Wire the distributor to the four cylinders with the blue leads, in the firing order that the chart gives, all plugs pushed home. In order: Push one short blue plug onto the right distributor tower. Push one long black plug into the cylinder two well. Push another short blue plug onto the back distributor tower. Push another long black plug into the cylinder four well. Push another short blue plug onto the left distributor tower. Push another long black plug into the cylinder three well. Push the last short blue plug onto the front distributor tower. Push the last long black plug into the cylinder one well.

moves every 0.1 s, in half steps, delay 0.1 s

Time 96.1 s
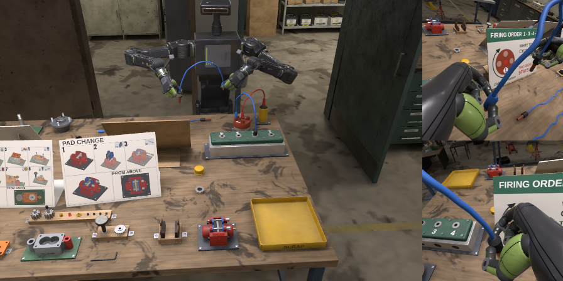C533 R462704675569573494491500400007t517530607i518559609m507545563r490543556l478542551e379684757 L517699692425563518523501597004t515467607i518441608m506455563r490457556l478458551e616705746

R583500499502504503500 L602476484498510497500
R586506485502504503500 L603496483498510497500
R585514469500504504500e553502420 L599518484500510496500
R583520456499506506500e562504419 L594534480500510496500
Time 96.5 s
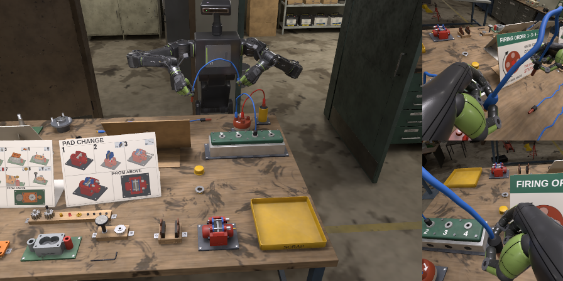C533 R477705673567574493489501401007t517530607i518559609m507545563r490543556l478542551e388685742 L537697689427565522530501596004t515467607i518441608m506455563r490457556l478458551e623703755

R575526442499506506500t499504497i502488493e569504422 L584552475498510497500
R562534434500504504500t500505497i503487492e571514433 L569568470498512497500
R547538425500504504500t500507496i503486491e567518442 L550580463498512497500e485528491
R530540421500506504500t500508496i503485490e564512452 L530580454497510495500
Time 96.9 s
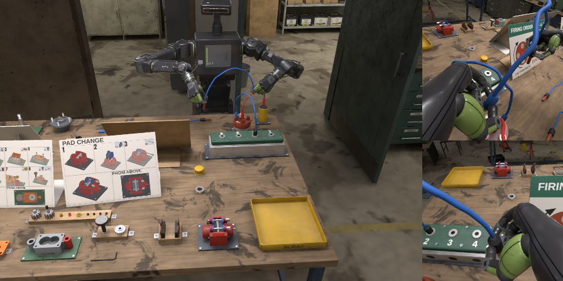C533 R493712659564577491486501401007t516530607i520559609m507545563r490543556l478542551e403686727 L554709683431567527537501593004t515467607i518441608m506455563r490457556l478458551e623707757

R514550426500506504500t501509495i501484489 L509590456498508494500t500493496i502511494
R506544436498504504500t502510495i501483489 L494576461498506497500t500492495i502512493
R504552455 L482574476498504497500t500490495i503514492
R505554471498502501500 L478566488498502497500t500489494i503515491
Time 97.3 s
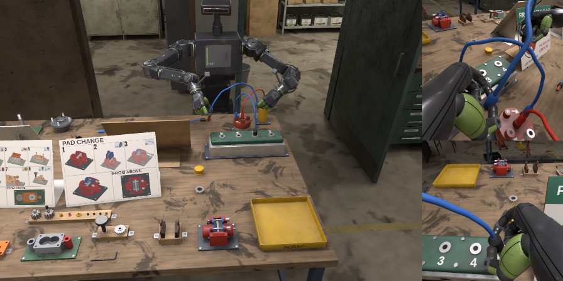C533 R497724642561579490483501402006t516531607i519559609m507545563r490543556l478542551e412691721 L556730673434569531543501590004t515467607i518441608m506455563r490457556l478458551e617714752

R507546488 L482550498t501487493i504516490
R508532497 L486532504t500492495i502512493
R506516501t501508495i502485490 L493516507t501496497i501508496
Rt501503498i502489494r500501500
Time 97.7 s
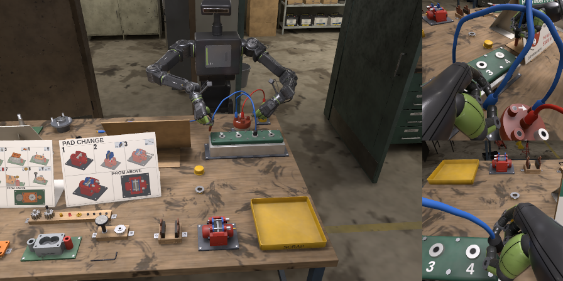C533 R499732640560579489482500402006t516531607i519559609m507545563r490543556l478542551e415695720 L553739673435569531544501590004t514467607i518441608m506455563r490457556l478458551e615718752

R498498501500502500500t501501498i500490494
Rt501501499i499489494
hold
Rt501503498
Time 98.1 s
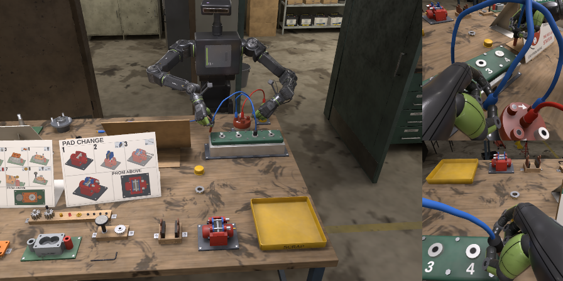C533 R499732640560579489481500402007t517530607i519559609m507545563r490543556l478542550e416695720 L553739673435570531543501590004t514467607i518441608m506455563r490457556l478458551e615718752

hold
R498498504
L497496502
hold
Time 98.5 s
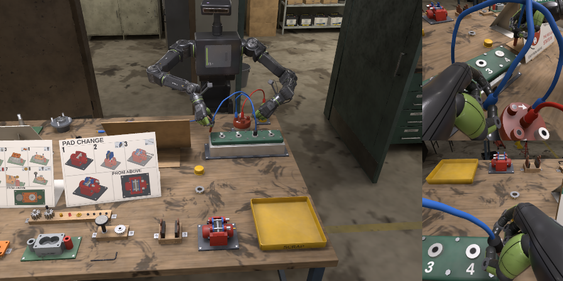C533 R499732640560579489481500402007t517530607i519559609m507545563r490543556l478542550e415695720 L553739673435570530543501590004t514467607i518441608m506455563r490457556l478458551e615718752

hold
hold
R507498503500500496500 L490500507502500503500
R517500501500500493500 L480502513504500507500
R528502499500500488500e517510494 L469504518507500510500
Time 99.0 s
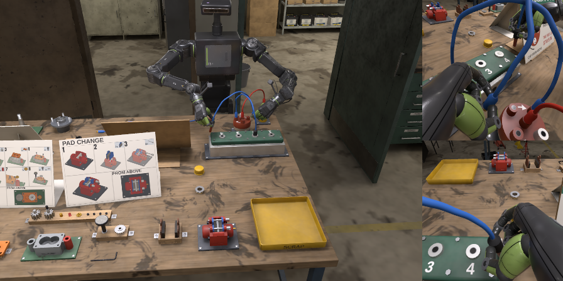C533 R501732640562577489481501402007t517530607i519559609m507545563r490543556l478542550e416696720 L551739674433568532543501590004t514467607i518441608m506455563r490457556l478458551e614719752

R536504496499500487500e523514492 L462506522508500512500
R538506497497500485500e524520494 L458506523509500513500
R538504497497500485500e526518493 L459506522509500513500
R531502497499500487500 L467504519505500511500
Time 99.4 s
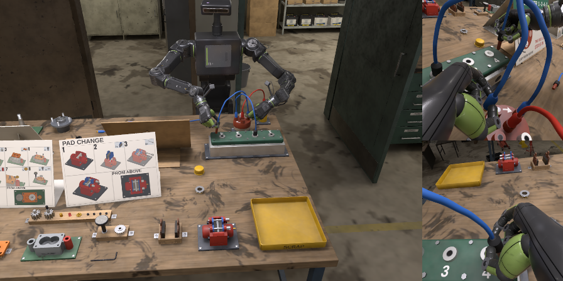C533 R508733639569571488482501402007t517530607i519559609m507545563r490543556l478542550e421700719 L543740678428560535543499590004t514467607i518441608m506455563r490457556l478458551e613723754

R523502499499502491500 L476502515505500508500
R511498502500502496500 L487498509
hold
hold
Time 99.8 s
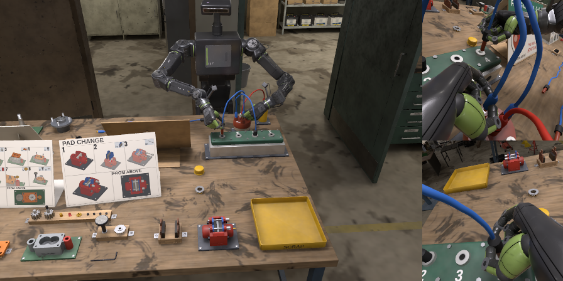C533 R513734638573567487481502402007t517530607i519559609m507545563r490543556l478542550e423701718 L539741680425555537543499590004t514467607i518441608m506455563r490457556l478458551e612724755

hold
hold
R497506499 L500504500
R498512497 L500510500
R499510498 L498510501
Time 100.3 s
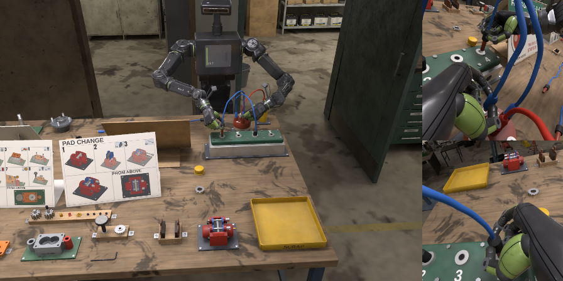C533 R513736637573567488481502402008t517530607i519559609m507545563r490543556l478542550e423702718 L539743680425555537543498590004t514467607i518441608m506455563r490457556l478458551e612725755

R500504500 L496506500
R500502500 L496502500
L497502502
R499502503 L498504501
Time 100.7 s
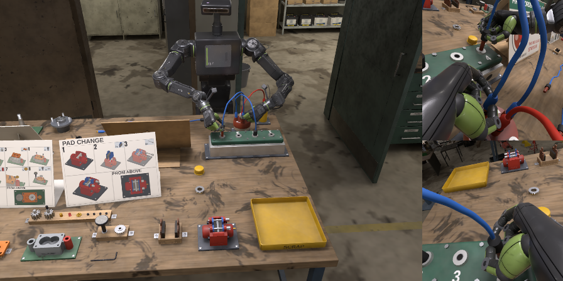C533 R513736637573567487481502402008t517530607i519559609m507545563r490543556l478542550e424703718 L538744680425555537543499590004t515467607i518441608m506455563r490457556l478458551e611725754

R499506503 L498506501
R499510503 L499510503
R497512502 L499514503t500494496i502510494
L499512503t500492496i503511494
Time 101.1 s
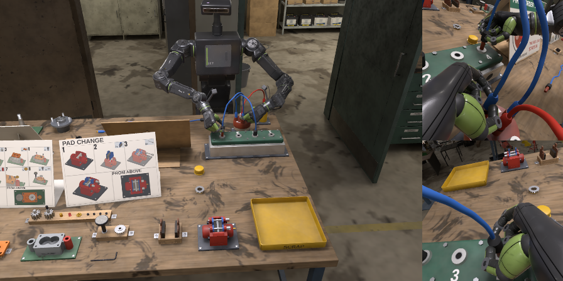C533 R512739637573567487481502402008t517530607i519559609m507545563r490543556l478542550e424704718 L538745679425555537543499590004t516468607i518441608m506455563r490457556l478458551e610726755

R499502503 Lt500491495i503513493
Lt499489494i502513492
Lt499487493i498511494
hold
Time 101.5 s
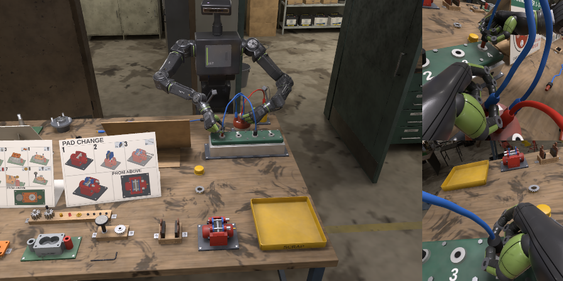C533 R513739637573567487481502402008t517530607i519559609m507545563r490543556l478542550e424704718 L539746680425555537543499590004t516467607i523443607m506455563r490457556l478458551e610726755

Li498512493
R498500501 L496502500499500498500
R498506501499500503500 L497502499495500496500t499486492i495510494
R497510502501500509500 L496504498494502494500i493507496
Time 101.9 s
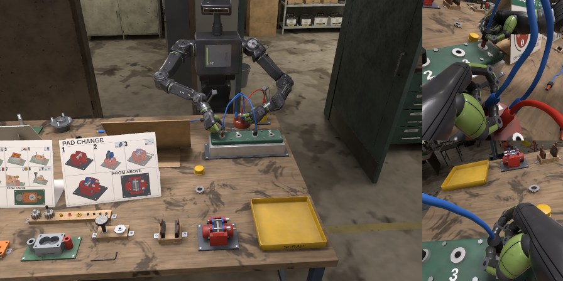C533 R513740637572568487481502402008t517530607i519559609m507545563r490543556l478542550e425704718 L539746680426557536543499590003t515467607i522442608m506455563r490457556l478458551e611726755

R497512502503500519500t501505497i502488493 L496510498495502492500i496511494e501494494
R498514501503500527500t501507496i502486492 L497520499495500489500t500487493i502516490e503494498
R498516501504500528500t500509495i501485491 L500528500493500490500
R499518498505500526500t500510495i500484490 L500534500496500491500
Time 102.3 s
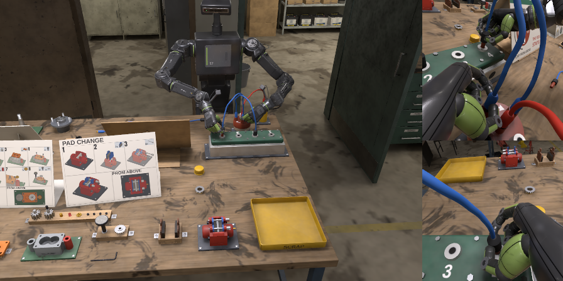C533 R512741638561578488481500402007t519530607i523559609m507545563r490543556l478542550e428701716 L539747679429562533543501590004t516467607i519441607m506455563r490457556l478458551e611725754

R499526498503500519500t500511494i499483489 L500536500t503486491i502514492
R497532499500500512500t500512494e511502498 L503536501
R496542500t501512494e507508500 L501540502
R494548502505500504500 L500536500
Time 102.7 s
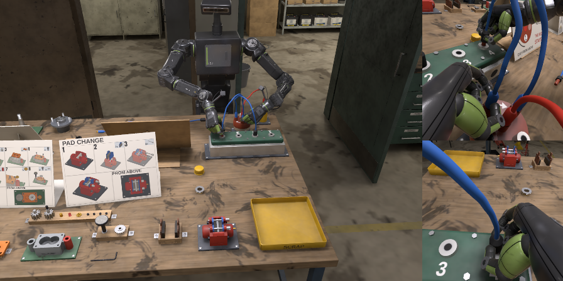C533 R512744637554583488481498402007t519531606i518560608m507545563r490543556l478542550e431700715 L539749679430564532543502590004t521467605i520441607m506455563r490457556l478458551e611725754

R495546503 L500534500
R497546502
R497542502t500513494i503482491
R495544503 L500532500
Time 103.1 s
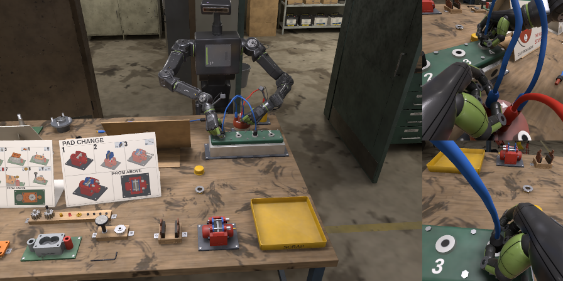C533 R512747637555583488482498402006t520532605i520560608m507545563r490543556l478542550e432701715 L539749679430564532543502590004t522467604i520441606m506455563r490457556l478458551e611725754

hold
hold
hold
R494526499 L500522500
R494514499 L500510500
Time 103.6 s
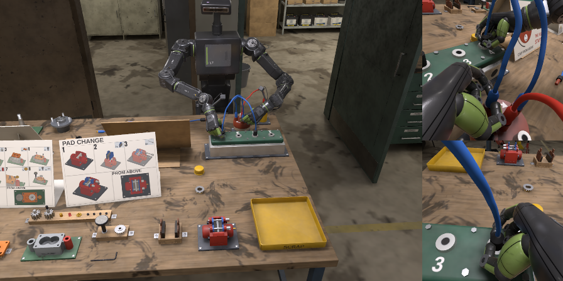C533 R513748638554583489482499402005t521533604i520560608m507545563r490543556l478542550e432702715 L539749679430564532543502590004t522467604i520441607m506455563r490457556l478458551e611725754

R494502499 L500500500
R494492499 L500492500
R494492499 L498492501
hold
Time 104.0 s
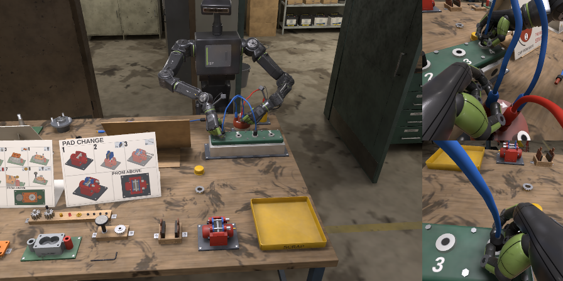C533 R513747637553584490482500402005t519533606i520559609m507545563r490543556l478542550e431701715 L539749679431564533543500590004t521467605i520441608m506455563r490457556l478458551e612724754

L498494501
hold
Rt500509495i501487492 Lt500490496i501512494
Rt500503499i500495498 Lt500496498i500504498
Rt500499500i499501500 Lt500501500i500499500
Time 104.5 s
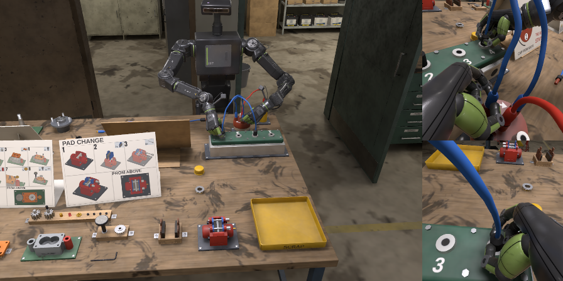C533 R512747638553584490482500402005t520532606i521560610m507545563r490543556l478542550e431701715 L539748679431564533543500590004t520467606i518441608m506455563r490457556l478458551e612724755

Rt499497500i499503500 Lt501503500i501497500
Rt499495500i500504499 Lt500505499i500495499
Rt498490500i499511498m500499505r500498503l500499503 Lt499507501i499493499m500501505r500502504l500502503
Rt498491499i498508498m500499506r500499503 Lt498506501i499495500m500502507l500501503
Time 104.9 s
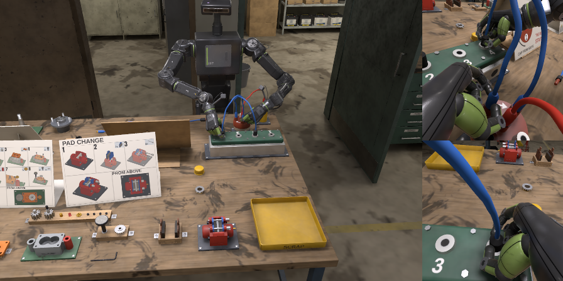C533 R512747637553584490482500402015t519526606i520566609m507545564r490543557l478541551e431700715 L539748679431564533543500590012t520472606i519435607m506456564r490458557l478458551e612724754

Rt498496500i498504499m500500506r500498506l501498506 Lt498501500i499498500m500501507r500502507l501502506
R496496505t499502500m500500506r500499504l500499503 L499498503m500500506r500500504l500501503
R489492505i499499500m500500503 L509494499t499498500r500500502
R477486505m499500503r500500502l500500502 L519486492m500500503r500500502l500500502
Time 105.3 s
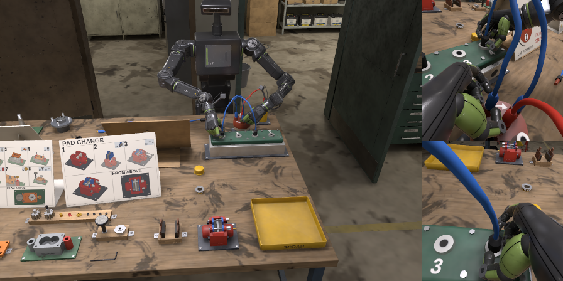C533 R512746637553584490482500402020t517522606i518570608m507544571r490541562l478540556e430700715 L539748679431564534543500590014t518474606i518433608m506457572r490459563l478460556e612724754

R464476507m499500503 L529476486r500501503
R456466509t500501500r500500502e460478509 L537466483r500500502
R453452512r500500502l501500502e459468507 L540452481r500500502l501500501
R454444513 L542442485
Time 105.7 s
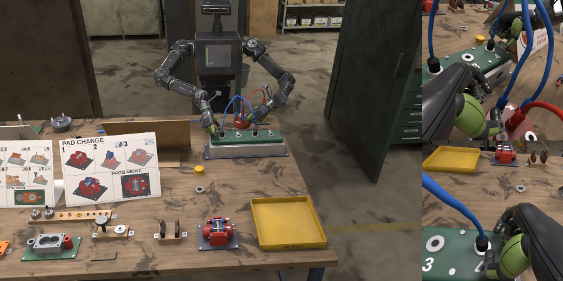C533 R504741638553584490481500402018t517524606i517570608m506544574r490541564l478539558e422696717 L546742675431564534543499590013t517473607i518433608m506457574r490460565l478460558e613720752

R457444518 L544434498498496497500l500500501
R460452526500498504500r500499501 L545430514498490489500l500501501
R466470539501494509500 L544432531497484485500e551452534
R469482548501492509500 L538436544497478481500
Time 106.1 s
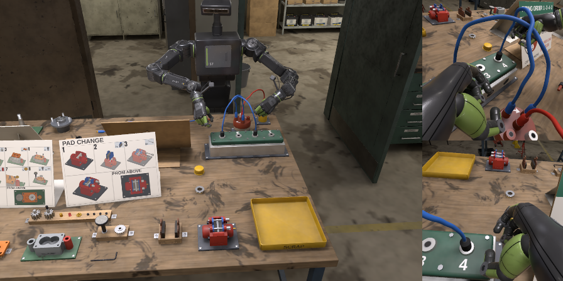C533 R495730643551585490482499402017t517524606i517570608m506544574r490540566l479539559e412690721 L556729675433568529538499592013t517473607i518433608m506457574r490460566l479461559e621712756

R471492555502492511500 L520440546496476476500
R470494557502492511500 L500444540498474475500
R469496556502492511500 L484448534498474475500
R469496556503492512500 L472452530497474473500
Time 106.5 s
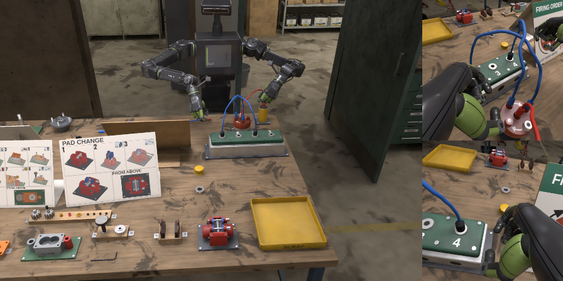C533 R488729655545589494488499401017t517524606i517570608m506544574r490540566l479539559e404689726 L560716684442580515520496598013t517473607i518433608m506457574r491460566l479461559e629702763

R471496555503492512500e471480521 L465458530497474473500
R470496557500492512500 L461460535496474476500
R470494557500492512500 L463464543496474476500
R472496556503492512500 L469466548496474476500
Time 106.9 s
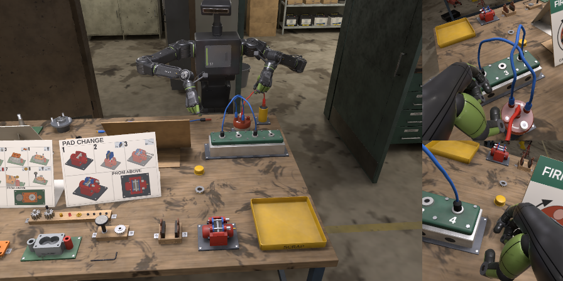C533 R480729668536593497495499400017t517524606i517570608m506544574r490540566l479539559e397685732 L553707691458591501496497600013t517473607i518433608m506457574r491460566l479461559e628695758

R477496546504492509500 L477474546497478481500
R485496531502494506500 L487482535497484485500
R492498517 L494490520
hold
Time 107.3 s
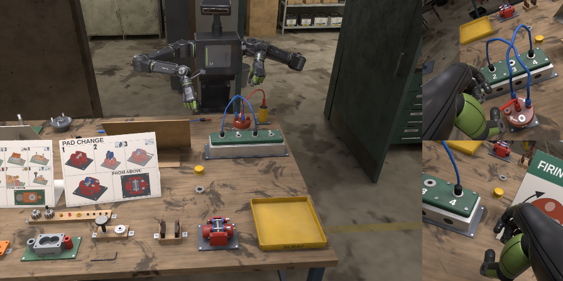C533 R477728675531595499498500400017t517524606i517570608m506544574r490540566l479539559e393685736 L550703698469595494484501599013t517473607i518433608m506457574r491460566l479461559e625691753

R501498502 L501500502502500499500
hold
hold
hold
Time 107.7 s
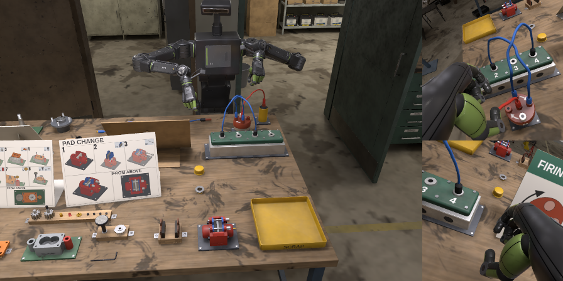C533 R477728675531595500499500400017t517524606i517570608m506544574r490540566l479539559e393685736 L550703698470595495484500599013t517473607i518433608m506457574r491460566l479461559e625691752

B499496500
B496489500
B493481500
B490473500
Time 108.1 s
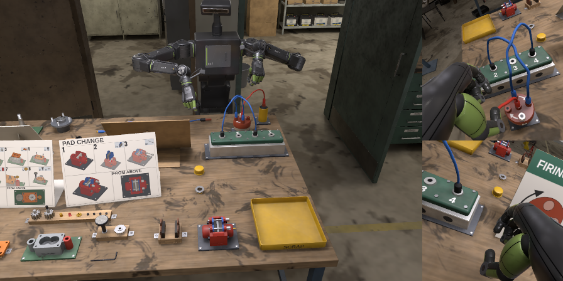C533 R473728676531595500499500400017t517524606i517570608m506544574r490540566l479539559e388684737 L547704699469595495484500599013t517473607i518433608m506457574r491460566l479461559e620691753

B488465500
B485459500
B483453500
B482448500
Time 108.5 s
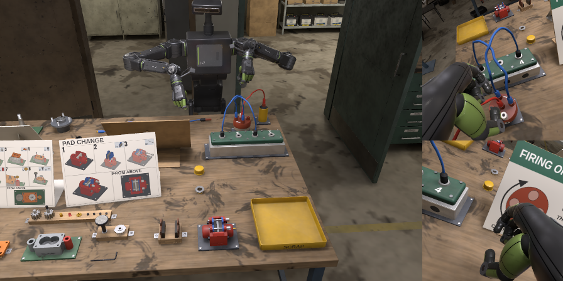C533 R454728682531595500499500400017t517524606i517570608m506544574r490540566l479539559e370684742 L528703705469595495484500599013t517473607i518433608m506457574r491460566l479461559e602691758

B480443500
B479440499
B478438499
B477436500
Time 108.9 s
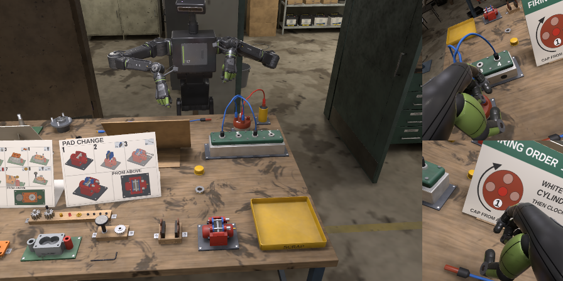C533 R428728689531595500498500400017t517524606i517570608m506544574r490540566l479539559e344684749 L501703712469595495484500599013t517473607i518433608m506457574r491460566l479461559e576691765

B477435500
B477435500
B478437500
B479440500
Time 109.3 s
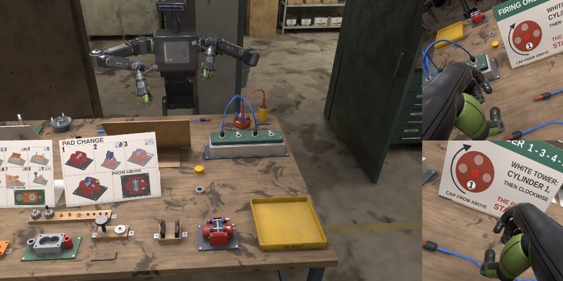C533 R399728697531595499498500400017t517524606i517570608m506544574r490540566l479539559e315684757 L472703720470595495484500599013t517473607i518433608m506457574r491460566l479461559e547691773

L501498502 B480444499
B482448499
B484453500
B486460500
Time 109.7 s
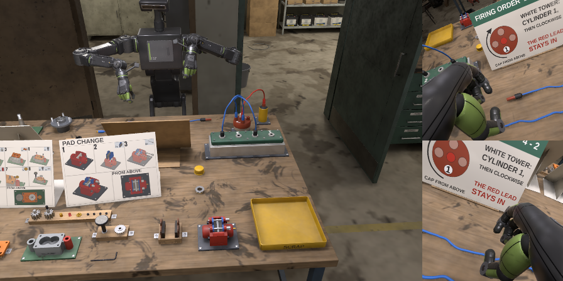C533 R377728703531595499498500400017t517524606i517570608m506544574r490540566l479539559e292685764 L450703725470595495484500599013t517473607i518433608m506457574r491460566l479461559e523691780

B488466500
B490473500
B493481500
B496489500
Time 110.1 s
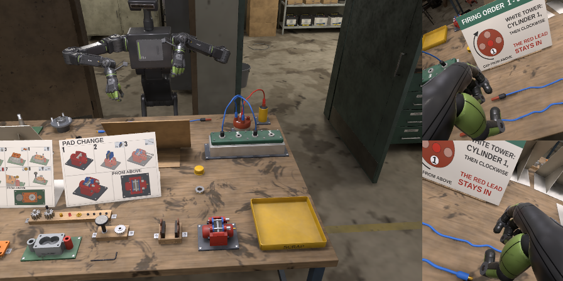C533 R363728707531595499498500400017t517524606i517570608m506544574r490540566l479539559e279685767 L436703729470595495484500599013t517473607i518433608m506457574r491460566l479461559e511691783

hold
hold
hold
hold
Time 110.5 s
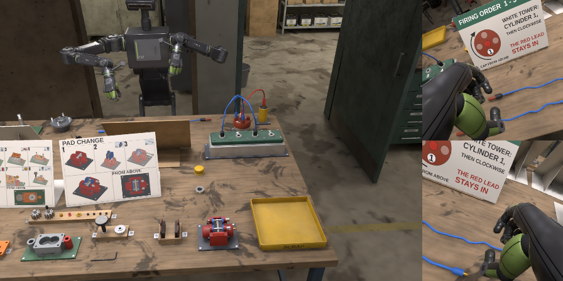C533 R362728707531595500498500400017t517524606i517570608m506544574r490540566l479539559e278685767 L435704729469595495484500599013t517473607i518433608m506457574r491460566l479461559e510691784

hold
hold
hold
hold
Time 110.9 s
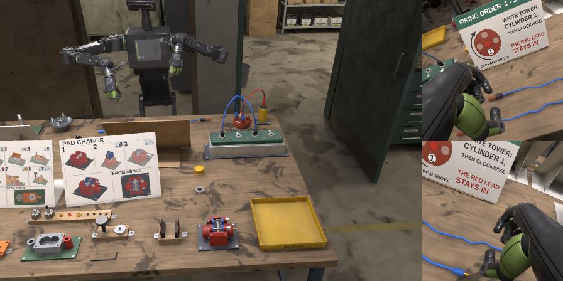C533 R362728707531595499498500400017t517524606i517570608m506544574r490540566l479539559e278685768 L435703730470595495484500599013t517473607i518433608m506457574r491460566l479461559e510691783

hold
R493504497500500507500t500501500i500499500 L502514492500500493500t499503500i499497500
R486512493500498514500t500503500i500496499m500500499r500500499l500500499 L503532479502502484500
R479522485500498522500t500501500i500498499r499500500l500499500 L505552463503502475500t500503500
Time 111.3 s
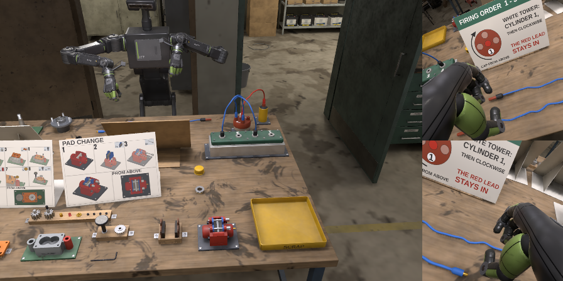C533 R361729706528596499498500400017t517525606i517569608m506544574r490540566l479539559e279684767 L435706728473596495484500599016t517475607i517431608m506457574r491460566l479461559e509692782

R473528480500498529500t501504499i501496499m500500498r500501498l500500499 L507566452503502467500
R469532477499498532500t501500500i500501500m500500501r500500501l500500501 L507572448504502466500
R469532477499496532500r500500501 L508574450503502465500
R468530480499496532500t500498501 L507572452502502466500
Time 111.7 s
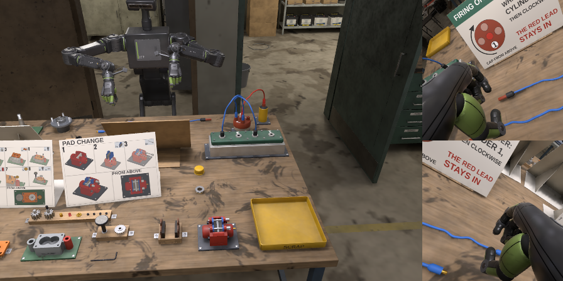C533 R354736701507600500500500400013t518527606i518567607m506544574r490540566l479539559e283685763 L438721717496600499486500599018t517477607i517430608m506457574r491460566l479461559e501696774

R471530481496498531500 L506570453502504466500
R470532479496498531500 L507566455503504465500e459508467
R470534479499496532500 L508564457503502465500
R470532479499498532500 L506562458502502466500
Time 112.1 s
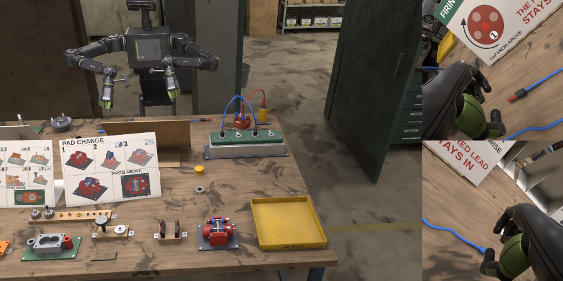C533 R346743696484599498503499400015t518526607i517568607m506544574r490540566l479539560e287686759 L440736707522597502489500599018t517477607i517430608m506457574r491460566l479461559e493698767

R470532479499498532500e529504479 L506562461502504466500
R470532479499496532500e529500479 L504556466502504466500
R470532479499496532500 L504552469502502466500
R469534482499498532500 L503548475503502465500e442512473
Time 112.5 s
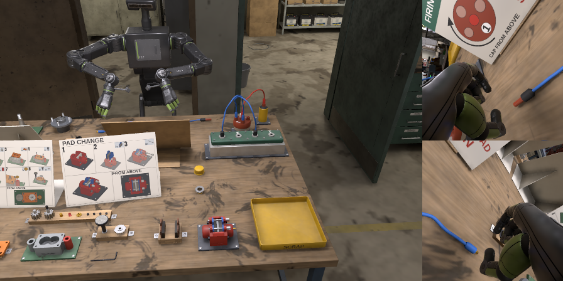C533 R338751691461592498505500400015t518526607i517568607m506544574r490540566l479539560e293687755 L442749698547588504491501600018t517477607i517430608m506457574r491460566l479461559e482702761

R471530481498498530500 L502540477502502466500e443506478
R475538483499498527500 L501542483502504470500
R480542487498498523500 L501544490502502477500
R488536493497498514500 L501538497500502486500
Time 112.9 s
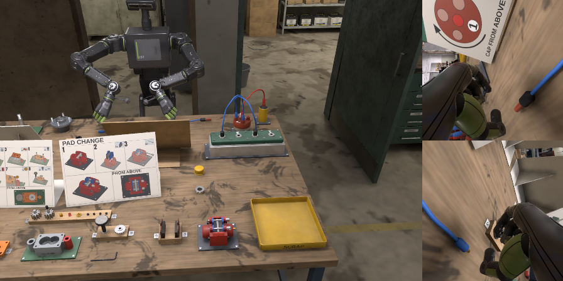C533 R331759686442582497506500400015t518526607i517568607m506544574r490540566l479539560e299690752 L443759694567574505493500600018t517477607i517430608m506457574r491460566l479461559e471705757

R496526498499498506500 L500526500500502493500
R499514503 L501512502
hold
hold
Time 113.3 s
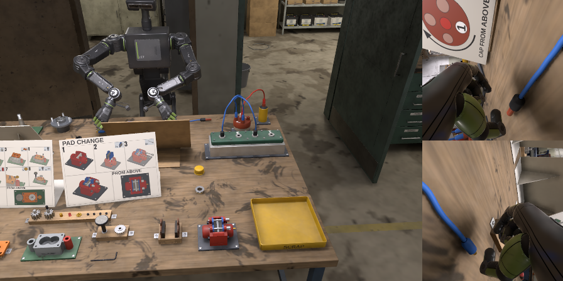C533 R330764685439579496507500400015t518526607i517568607m506544574r490540566l479539560e300692751 L443764693571571505493500600018t517477607i517430608m506457574r491460566l479461559e469707757

hold
hold
hold
L501500502
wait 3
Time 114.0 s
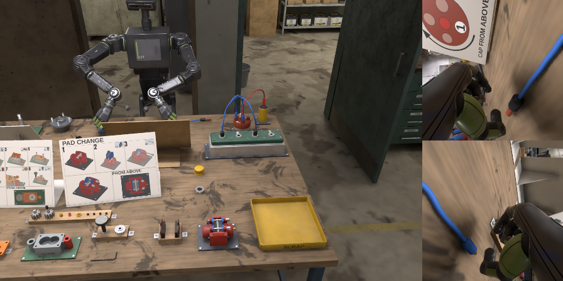C533 R330764685439579496507500400015t518526607i517568607m506544574r490540566l479539560e300692751 L443764693571571505493500600018t517477607i517430608m506457574r491460566l479461559e469707757

R500506507 L504508507
R500516512498502501500 L507522510500502500500
R501528516500504500500 L509534511
R504532517500504500500 L510540512500504500500
R503532515 L508538512
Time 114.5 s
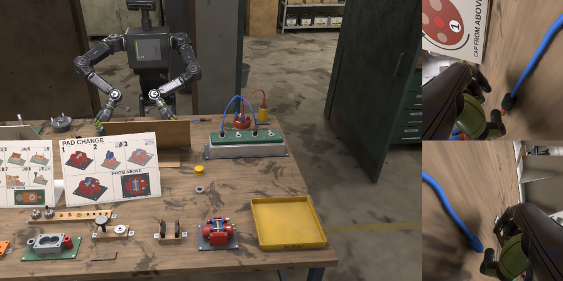C533 R330770688439579497505500400015t518526607i517568607m506544574r490540566l479539560e301696752 L445771695571571504495499600018t517477607i517430608m506457574r491460566l479461559e470711759

R502528511 L504530507e495512503
R502520506 L500522504e493506500
R500512504 L501514502
R501504502
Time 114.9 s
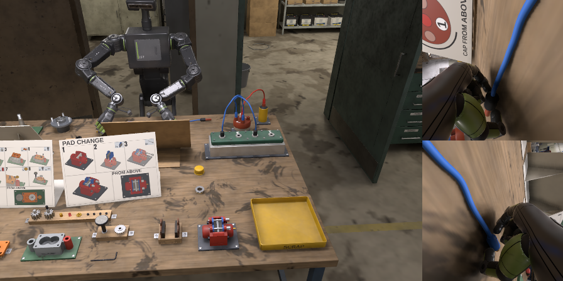C533 R330775689438579497505500400015t517526606i517568607m506544574r490540566l479539560e302699752 L445776695571571503496500600018t517477607i517430608m506457574r491460566l479461559e469713760

R501502502500502500500 Lm500499501
Ri500500501
L501502502500500500500
hold
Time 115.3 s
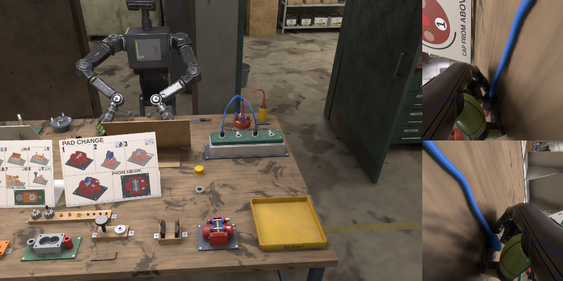C533 R330775689438579497504499400015t517526606i517568607m506544574r490540566l479539560e303699752 L445776695571571503496500600019t517477606i517430608m506456574r491460566l479461559e469713760

R499502503
Rt501505500i500495501 Lt501495500i501505500m500500501
hold
Li501505500
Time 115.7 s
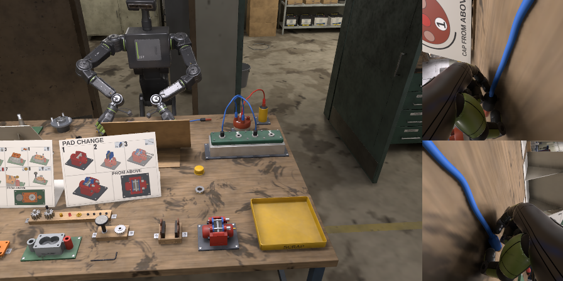C533 R331775689439579497504499400011t517529606i517566608m506544574r490540566l479539560e303699752 L445776695571571503496500600014t517473606i518433608m506456574r491460566l479461559e469713760

Ri501495500 Li500505500
Rt500501500i501495500 Lt500498500i500505500
Rt500502500i501495500 Lt500498500i500505500
Rt500503500i500495500 Lt500497500i500499500
